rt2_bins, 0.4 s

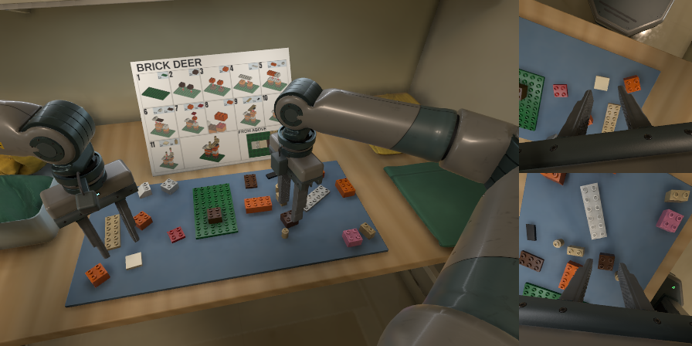R 555 -293 60, 0 0 -100, -94 -34 0, 48. L 479 58 81, 1 0 -100, -55 83 -1, 48. Camera 94 -183 585, 74 -7 -67, -10 -100 -1

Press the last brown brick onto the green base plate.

0 128 128 128 128 128 128 160 112 156 114 127 127 145 160
